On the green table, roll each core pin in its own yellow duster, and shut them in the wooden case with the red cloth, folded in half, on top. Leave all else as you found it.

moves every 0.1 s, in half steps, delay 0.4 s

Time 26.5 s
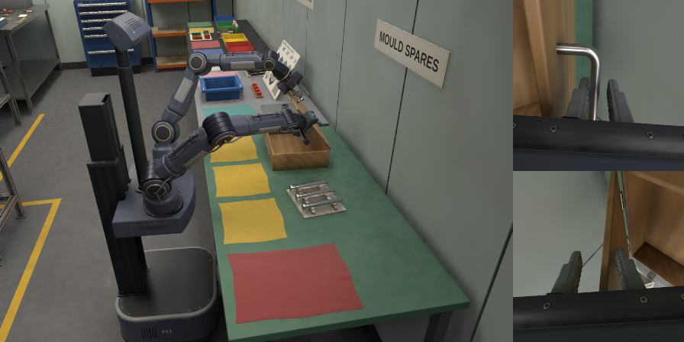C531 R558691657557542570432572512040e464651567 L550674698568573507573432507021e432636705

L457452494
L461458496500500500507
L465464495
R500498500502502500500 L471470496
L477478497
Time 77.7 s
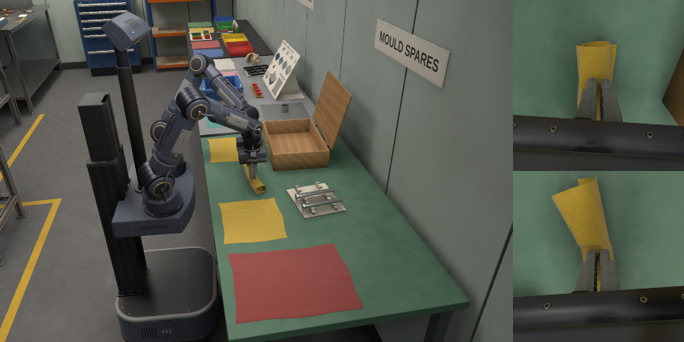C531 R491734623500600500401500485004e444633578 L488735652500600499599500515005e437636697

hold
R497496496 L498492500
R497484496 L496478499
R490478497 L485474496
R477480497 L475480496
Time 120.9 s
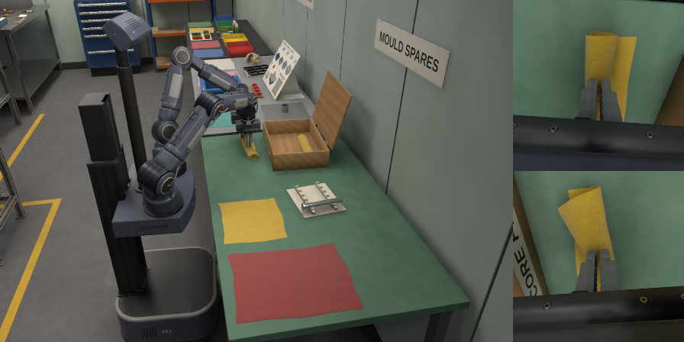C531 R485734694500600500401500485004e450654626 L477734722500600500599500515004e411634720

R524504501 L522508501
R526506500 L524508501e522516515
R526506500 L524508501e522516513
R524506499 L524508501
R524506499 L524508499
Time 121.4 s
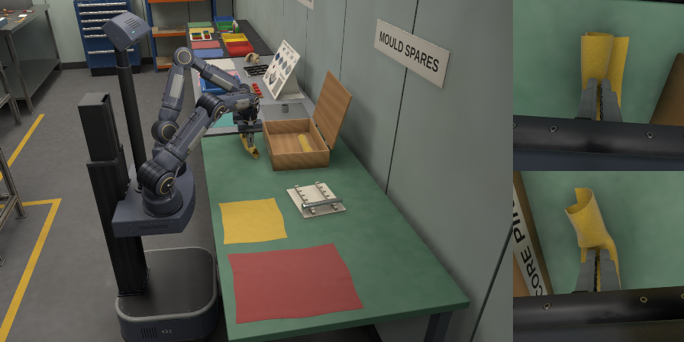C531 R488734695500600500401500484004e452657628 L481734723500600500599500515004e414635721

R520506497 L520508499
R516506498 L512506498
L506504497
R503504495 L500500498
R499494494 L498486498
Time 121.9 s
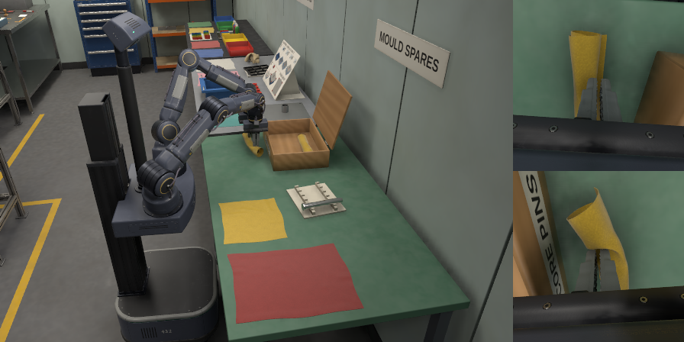C531 R494734696500600500401500484004e454661630 L487735724500600500599500515004e419638723

R499482494 L496474499
R491476495 L489472496
R481480495 L479480495
R475494496 L471496494
R477504495 L473508496
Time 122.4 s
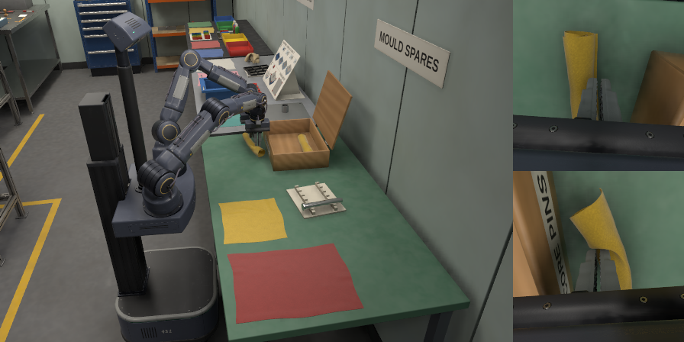C531 R495733695500600500401500485004e454662630 L488733724500600500599500515004e418638723

R485516496 L483516496
R495520497 L492520497
R500518498 L498516498
R500510498 L500510498
R502506498 L504508499
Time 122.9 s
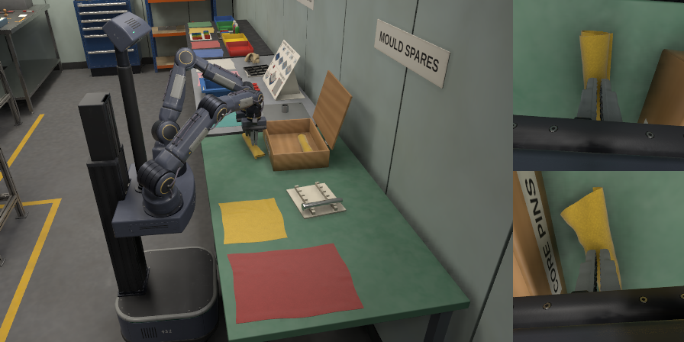C531 R491732695500600500401500484004e452658628 L483733723500600500599500515004e414636722

R506506499 L508508501
R512506500 L514508500
R514506500 L518508499
R516506498 L520508501
R516506498 L522508501
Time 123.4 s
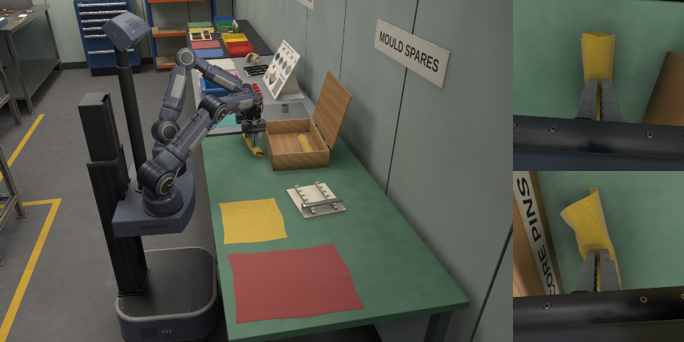C531 R492734695500600500401500485004e453659629 L484735723501600500599499515004e416636723

R516506498 L520508499
R514506498 L518506499
R512506496 L514506500
R510506497 L510504499
L506502497
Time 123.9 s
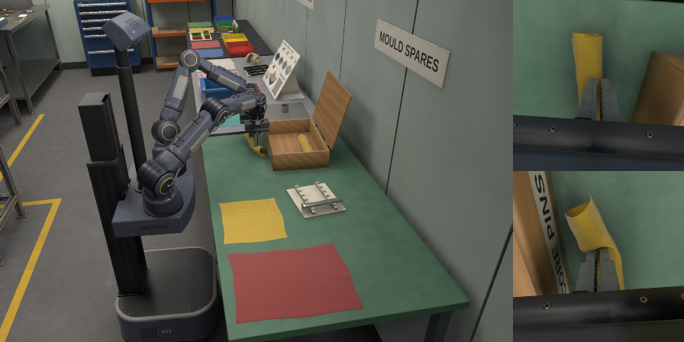C531 R496734696500600500401500484004e455662630 L489735724500600500599500515004e420639723

R503504495 L502498498
R501494494 L500488498
R499480494 L497476496
R491462495 L491462495
R483452496 L485456496
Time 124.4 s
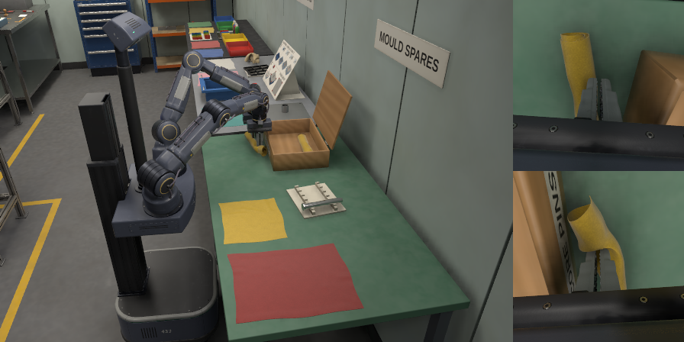C531 R498734696500600500401500484004e455664631 L491735724500600500599500515004e422640724

R485466496 L488468498
L493486497
hold
hold
R495488477500500500504 L498496498500500500511
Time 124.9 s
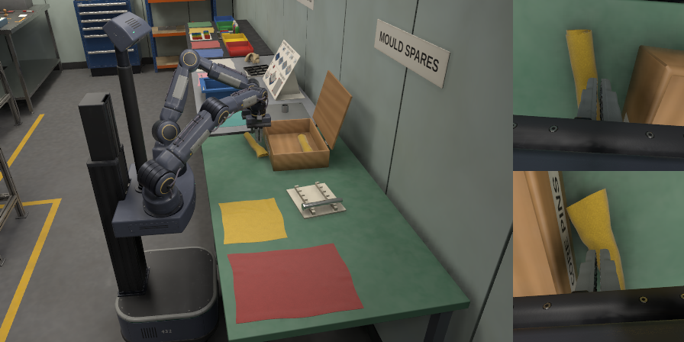C531 R496726695500600500401500485004e454661630 L489728724500600500599500515004e418637722

R493476453500500500505 L498492498500498500500
R491464426
R489460411502500500507
R492458400500502500500
R495464400500504500504 L498498498500500500509
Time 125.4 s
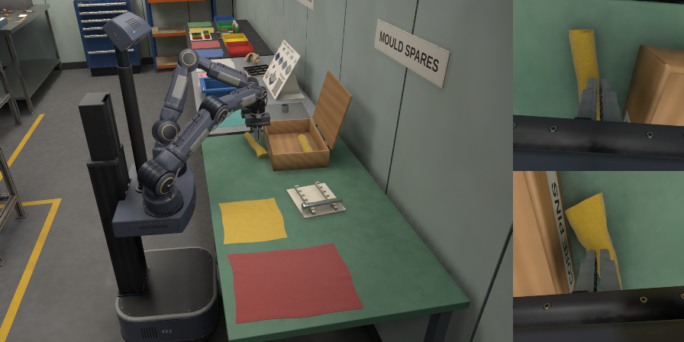C531 R495725693500600499401500485004e453659629 L489727724500600500599500515004e418637722

R507476398500514500500 L499498494500498500500
R517484396500524500504 L498496488500496500504
R523490398498530500500 L500498484500496500500
R525492397498532500503e484478448 L500498484500496500503
R527494395500532500500 L500500484500496500500
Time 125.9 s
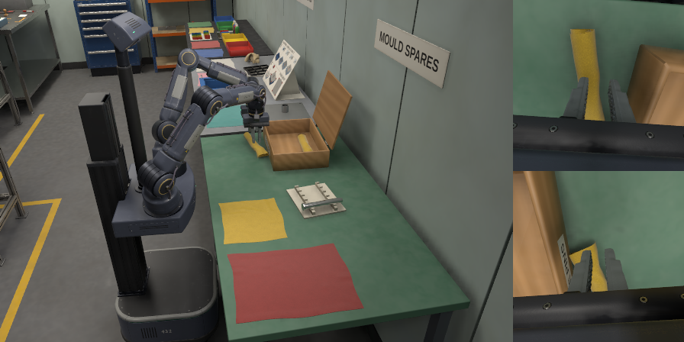C531 R495716667500600500401500489015e450641604 L489727724500600500599500517024e417637722

R525494395500530500504 L498498484500494500504
R527494393500530500500 L499498482
R527496395500530500504 L499500482500496500504
R527496393500532500500 L500500484500496500500
R525494397500532500503 L498498484500494500503
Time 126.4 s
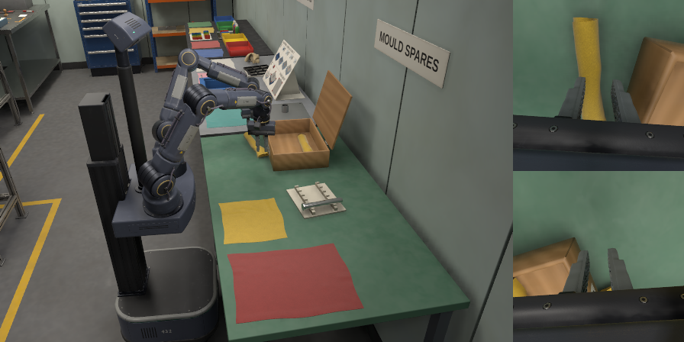C531 R502714641500600500401500516026e446635589 L490727720500600500598500521035e418637721

R530494401500532500500 L498498484
R535498408498530500500 L500500484500496500504
R543504421498532500500 L500500484500496500500
R553508432500534500503 L499500482500494500504
R556510441500534500500 L500500484
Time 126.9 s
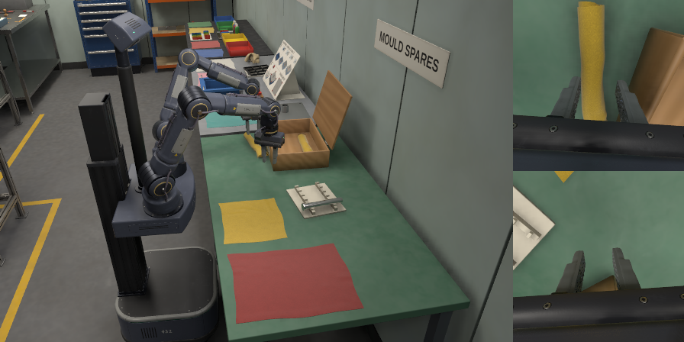C531 R509713615500600500410500543033e443633577 L490727716500600500597500525042e418636720

R560510443500536500500 L500500484500496500503
R561510445500536500500 L500500484500494500500
R561512445500534498503 L500500484500494498503
R561512445500534498500 L498500484
R559510447500534500500 L498498486500498500500
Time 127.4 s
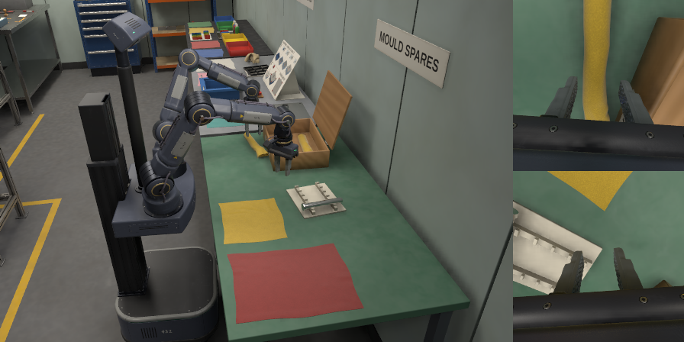C531 R523715598500600500426500567036e450637575 L490727712500600500596500528053e419636719

R561512445500536500500 L499498490
R559512449500534498500 L499500494500498500500
R555510449500532498500 L497500496
R548508457500528500503
R536506467500520500500
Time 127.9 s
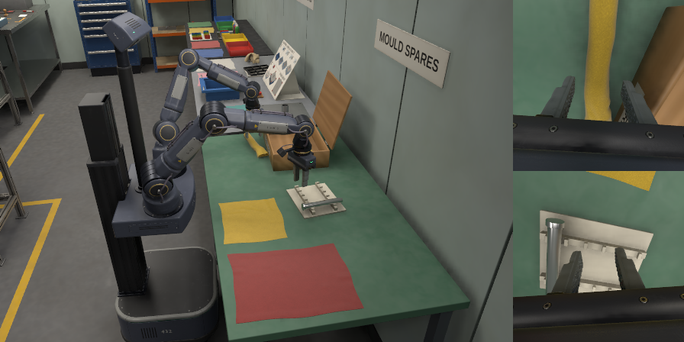C531 R539718584499600500450499587039e462647575 L490727708500600500595500531056e420636718

R523504478500514498500
R510500488 L498498500
hold
R498498498500500500500
R498498500
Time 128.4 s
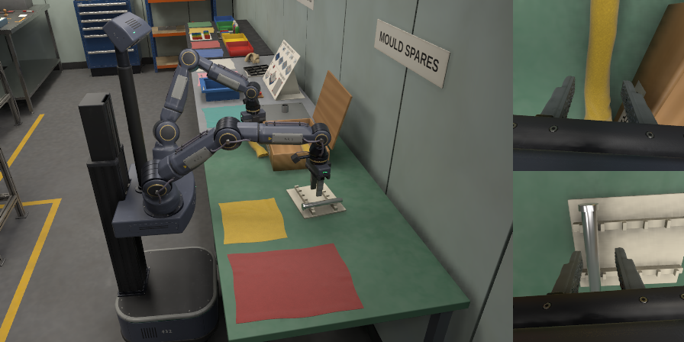C531 R551720574500600500471500596042e472660574 L490727708500600500595500532056e420636718

hold
hold
hold
hold
hold
R496498501 L498500500
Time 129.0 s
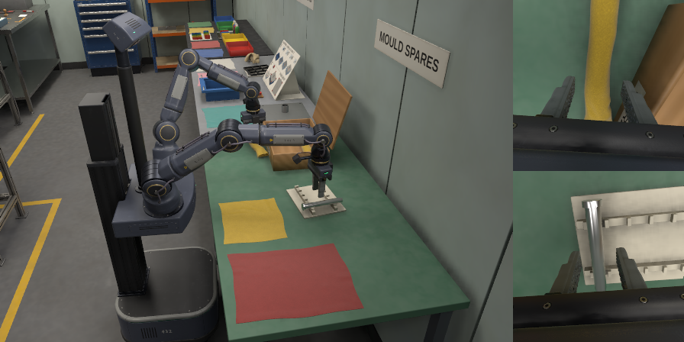C531 R551720573500600500472500596042e473660574 L490727708500600500595500532056e420636718

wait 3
R504508499 L498508500
R510520501 L498520500
R516536500 L498534500
R514542500 L500538500
R510544499 L498538500
R504538499 L498534498
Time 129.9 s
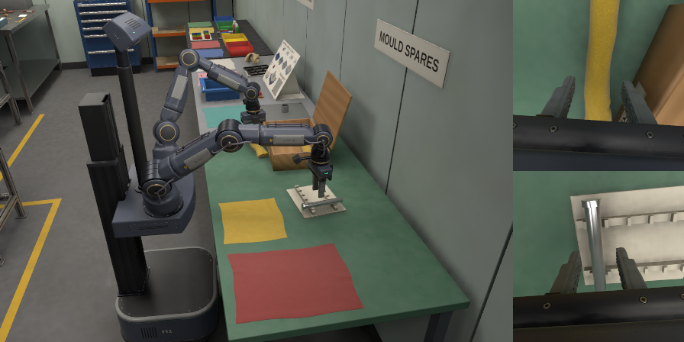C531 R552722574500600500472500596042e474662575 L490730708500600499595500532056e420636719

R500530500 L498526498
R498522500 L498518498
L498508500
hold
hold
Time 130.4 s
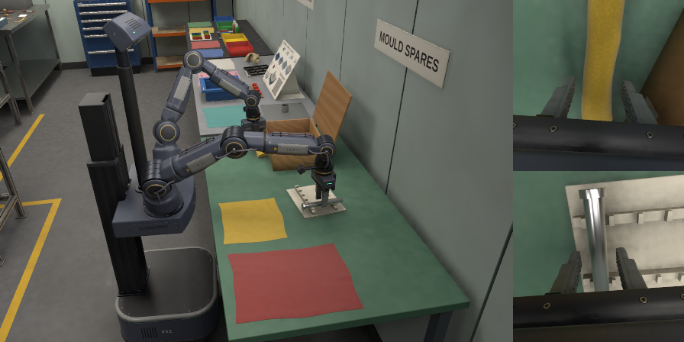C531 R555733574500600500472500596042e477667575 L490739708500600499595500532056e424639720

R498498500500500500460 L498498500500500500460
R498498500500500500460 L498498500500500500460
R498500500500500500460 L498498500500500500460
L498498498500500500460
L500498498500500500490
R498498498500500500468 L500498498500500500490
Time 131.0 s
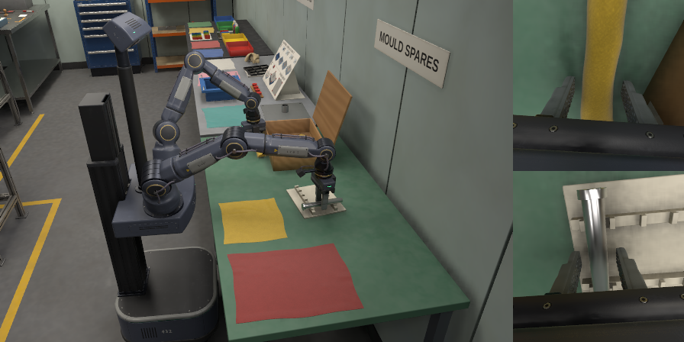C531 R555734574500600500472500596042e477668575 L490740708500600500595500532054e425639720

L498498500500500500490
L498498500500500500490
hold
hold
hold
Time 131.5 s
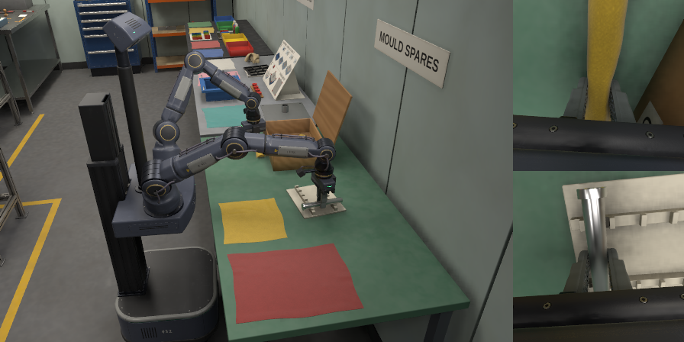C531 R555734574500600500472500596021e477668575 L490740708500600500595500532024e425639720

hold
R496474501 L498478498
R494450499 L496454499
R486430500500492498500 L493426497
R473430496500484498500 L492408497
R455450494500472500500 L499402494
R440474493500464500500 L507408491
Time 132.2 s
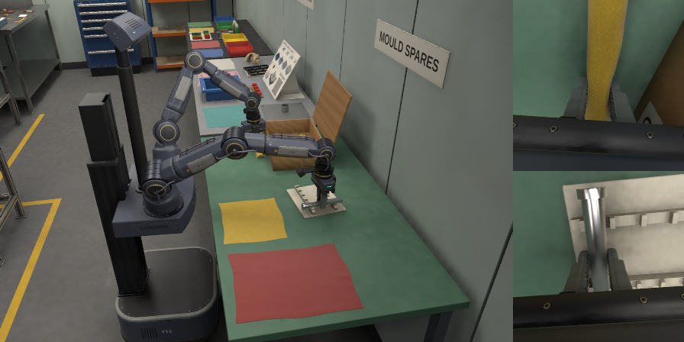C531 R555734574499600500472500596021e477668575 L490739708499600499595501532024e425639720

R434490493500460500500 L528422486502508500500
R434490491500460500500 L549436479502514500500
R434490493500458500500 L569450474500516498500
R434492491500458500500 L577466475499514496500
R434490493500458500500 L584482480501514494500
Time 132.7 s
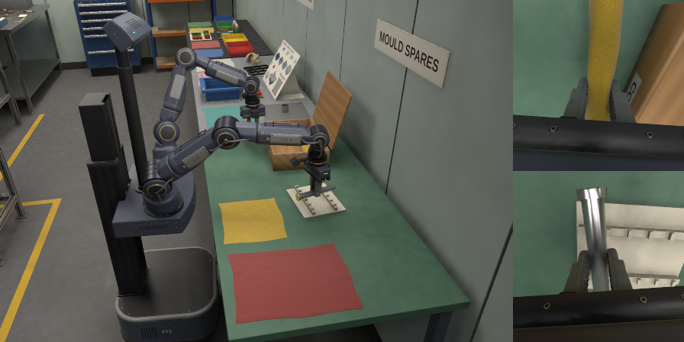C531 R545721572500600500452500588021e466651571 L491716707500600500595500532024e417634716

R432490492500458502500 L590494481501514492500
R434490491500460502500 L590502483501512492500
R434490491500460500500 L590506483501510490500
R434490491500460500500 L583518484503510492500
R434490493500460500500 L573528487501508494500
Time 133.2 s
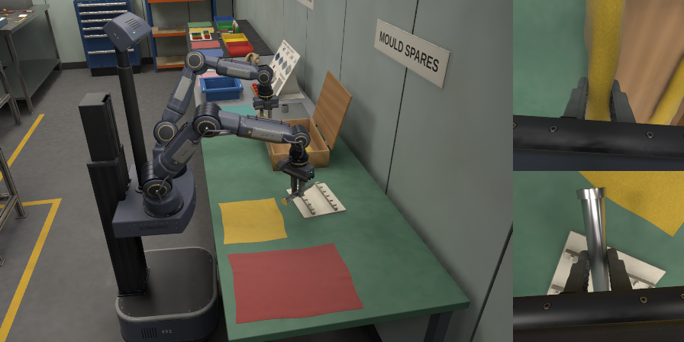C531 R529720570501600500423501564021e451640565 L510708701502600500598498519024e434641714

R440490493500464500500 L557542492501504496500
R449490495500468500500 L542548496
R461492496500476502500 L526542498500500498500
R471494496500482500500 L516530500
R484496498 L508512501
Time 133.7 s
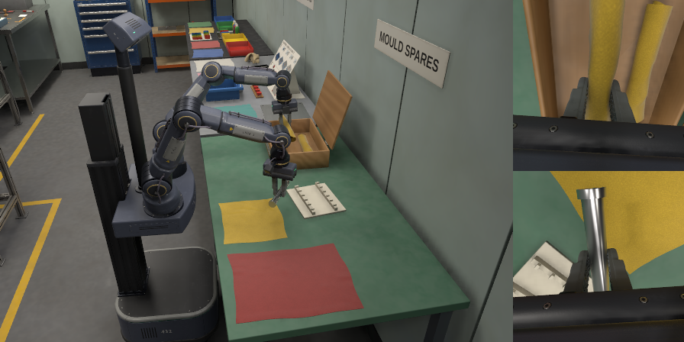C531 R513718568500600500405500532021e437633559 L532713697508600501599492510024e451652708

hold
R498494500500500500500
hold
hold
hold
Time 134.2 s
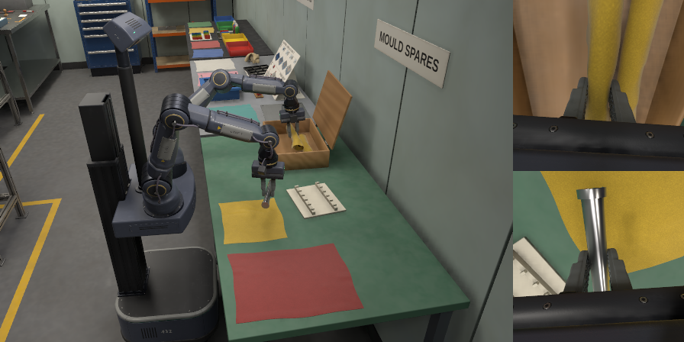C531 R505718567500600500401500516021e432631557 L538722697509600501599491510024e455657707

hold
hold
hold
L507510495
L519526489
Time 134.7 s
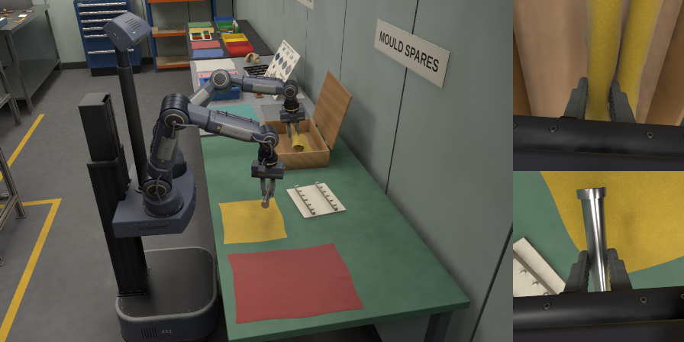C531 R505718567500600500401500516021e432631557 L538722697509600501599491510024e455657707

L525532490
L522526497
L508522501
L496522501
L486520500e496502515
L480518499
L477514497
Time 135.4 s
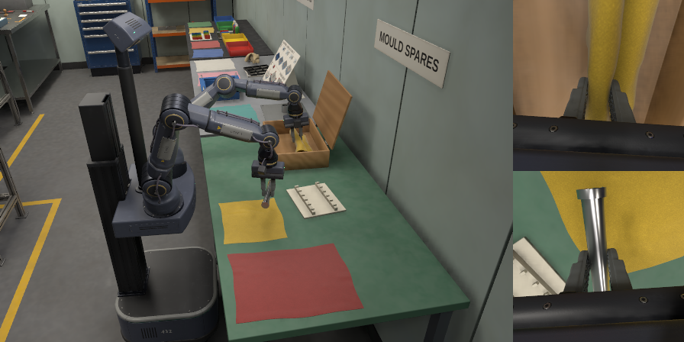C531 R505718567500600500401500516021e432631557 L543729695508600501599492510024e460663705

L479510497
R498496500 L480510499
L484508500
L488504500
L494500499
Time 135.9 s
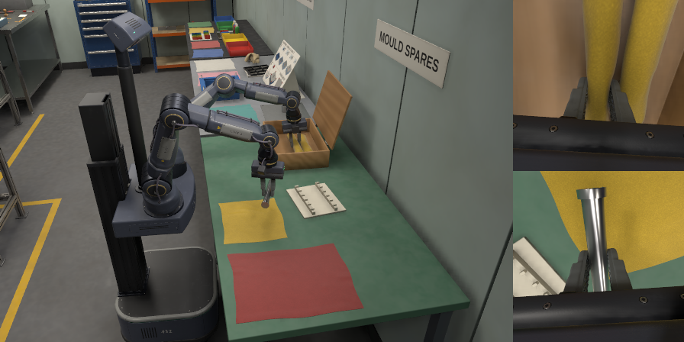C531 R505718567500600500401500516021e432631557 L539735695509600501599491510024e458661708

hold
hold
L498496500
hold
L498500500500500500515
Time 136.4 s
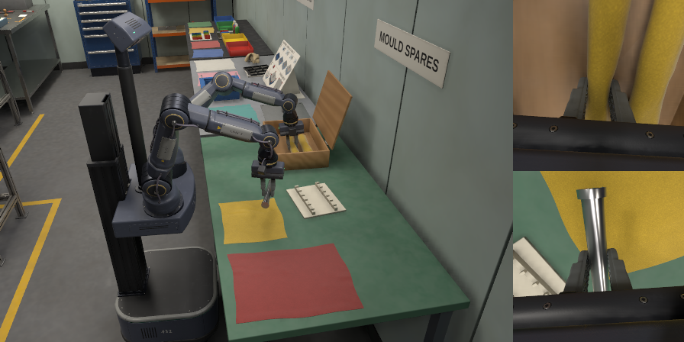C531 R505718567500600500401500516021e432631557 L537737695509600501599491510024e457660710

hold
hold
hold
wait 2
L496496501
L496484501
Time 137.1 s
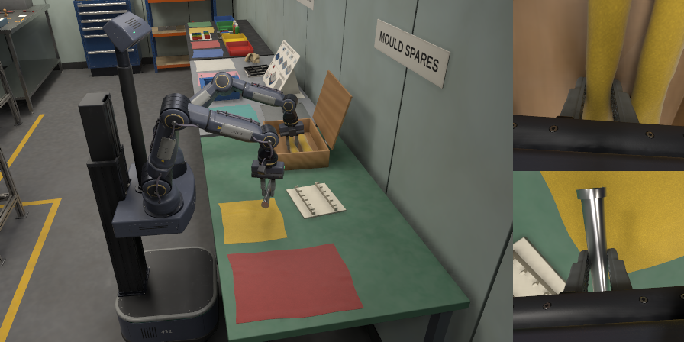C531 R505718567500600500401500516021e432631557 L537737695509600501599491510039e457661709

L496466501
L494448499
L492436499
L490430499
L484432498500498500497
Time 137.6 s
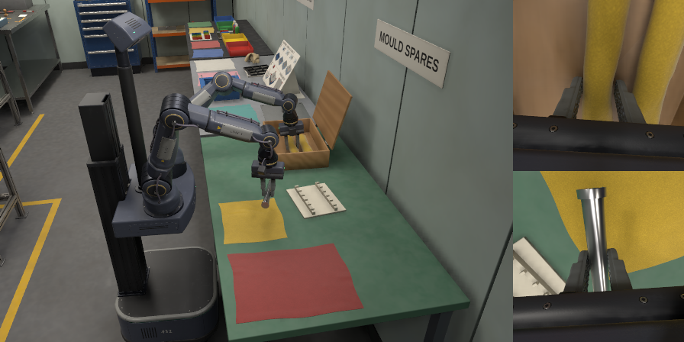C531 R505718567500600500401500516021e432631557 L537735695508600501599492510039e456660709

L469440494499496504500
L454448492499496508500
L452458493499496510500
L456464492499494510495
L467472493499496508500
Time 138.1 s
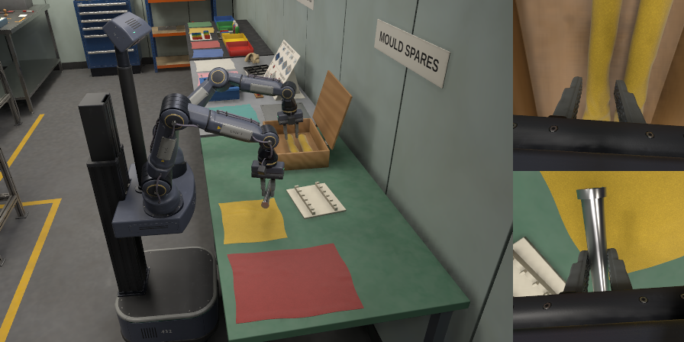C531 R505718567500600500401500516021e432631557 L534720694508600501599492511039e451653708

L475480496499498506500
L486488498
hold
hold
hold
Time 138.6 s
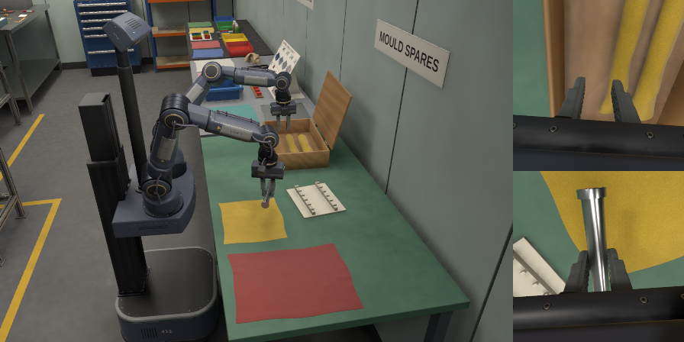C531 R505718567500600500401500516021e432631557 L524710692501600500599499515031e446648708

R498496502
B500499500
R497496505 B500498500
R497496507 B500497500
R497494508 B500496500
R496494511 B501495500
R496496513 B501494500
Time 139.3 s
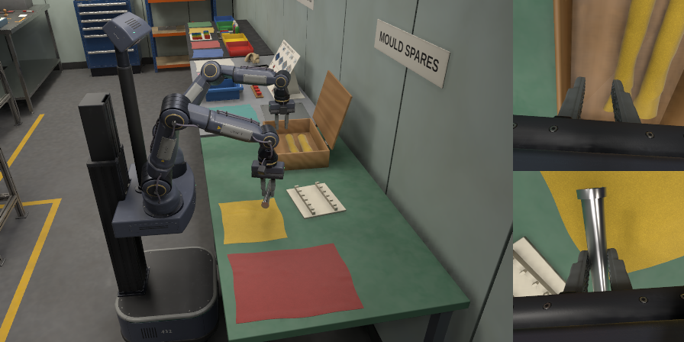C531 R505718567500600500401500516021e432631557 L523709692500600500599500515031e446648708

R496496515 B501493500
R494496515 B500492500
R492496517 B500491500
R495496519 B500491500
R495496521 B501490500
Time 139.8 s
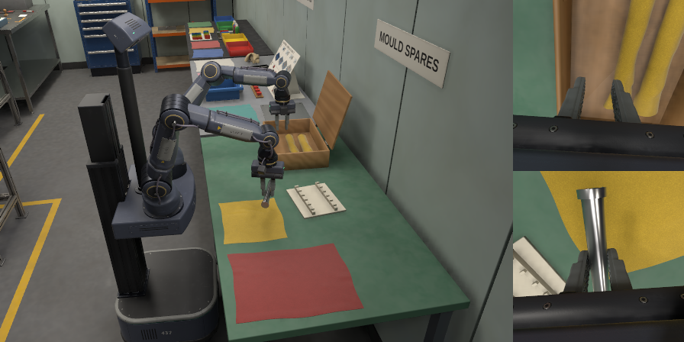C531 R505718567500600500401500516021e433631555 L524709689500600500599500515031e447648705

R495496523 B501489500
R494496525 B501487500
R494494525 B501487500
R492494527 B501486500
R492496529 B501486500
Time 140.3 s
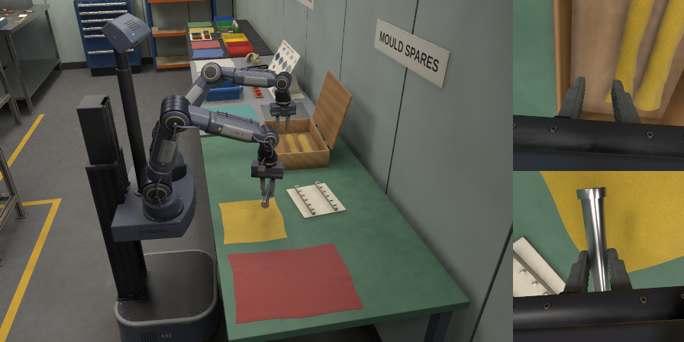C531 R505718567500600500401500516021e434630551 L524709685500600500599500515031e448648700

R492496529 B501485500
R494496529 B501485500
R492496531 B501484500
R492496531 B502484500
R493494533 B502483500
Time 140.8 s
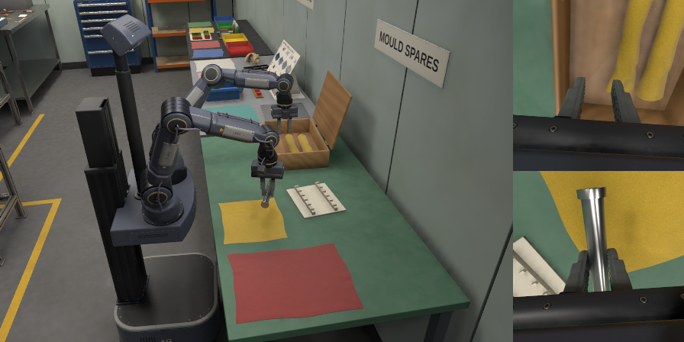C531 R505718567500600500401500516021e435630545 L525709678500600500599500515031e449648693

R493496533 B501483500
R491496536 B501482500
R491496536 B501482500
R493496535e507498519 B501482500
R491496538 B501482500
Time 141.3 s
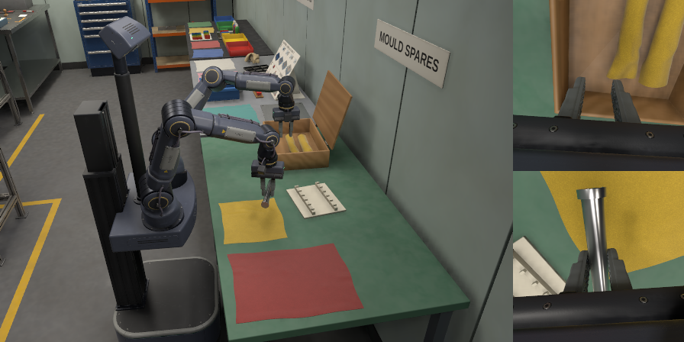C531 R505718567500600500401500516021e437630539 L527709670500600500599500515031e450648685

R491494536 B502482501
R493496535 B502482501
R493496537 B502481500
R491496536 B501482499
R491494536 B501482500
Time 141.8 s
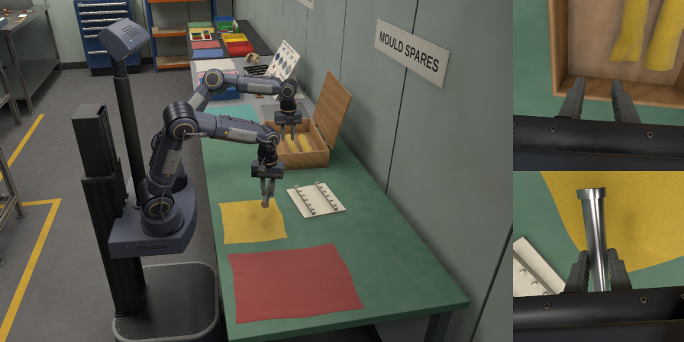C531 R505718568500600500401500516021e440629534 L529709661500600500599500515031e452648676

R491496534 B501482500
R491496538 B501482500
R493496533 B501482500
R493494533 B501483500
R493494533 B502483500
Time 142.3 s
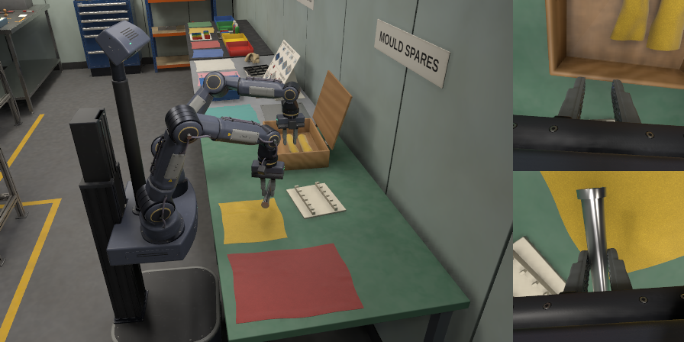C531 R505718568500600500401500516021e444630528 L530709652500600500599500515031e454648667

R492496531 B502484500
R492496531 B501485501
R492496531 B501485500
R492496525 B501486500
R494496527 B501486500
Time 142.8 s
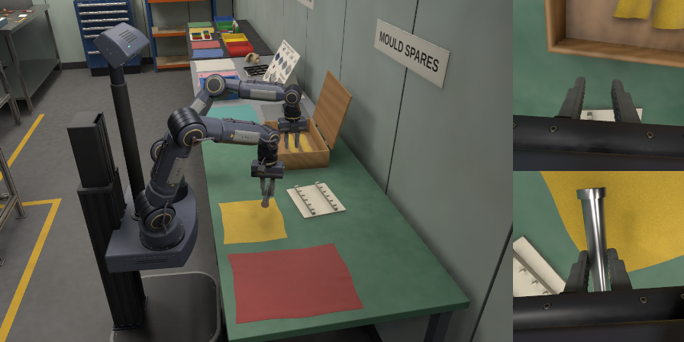C531 R505718568500600500401500516021e446630524 L532709644500600500599500515031e455648659

R496496525 B501487500
R493496523 B501487500
R493496521 B501488500
R495496521 B501489500
R495496519 B501490500
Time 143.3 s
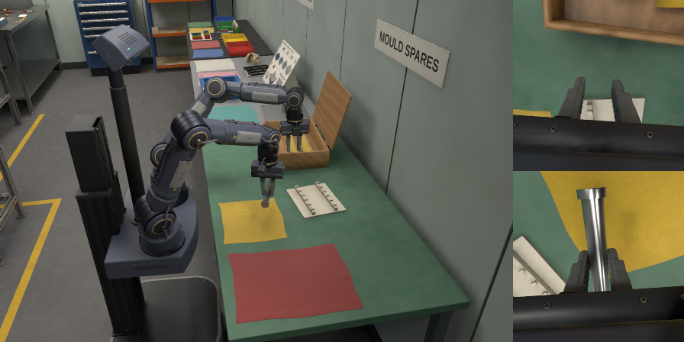C531 R505718568500600500401500516021e450630520 L533709636500600500599500515031e456648651

R495496519 B500491500
R496496515 B500492500
R496494513 B500493500
R495496511 B501494500
R495496511 B501495500
